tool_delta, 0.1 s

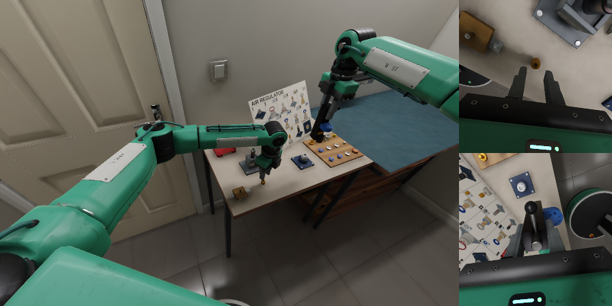R 338 317 545, 0 100 0, 23 0 -97, 32. L 147 563 472, -1 100 0, 70 1 71, 29. Base. Camera 624, 0 68 73, 100 0 0

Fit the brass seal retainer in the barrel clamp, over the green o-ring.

R500500498500500500489 L500500508500500500500
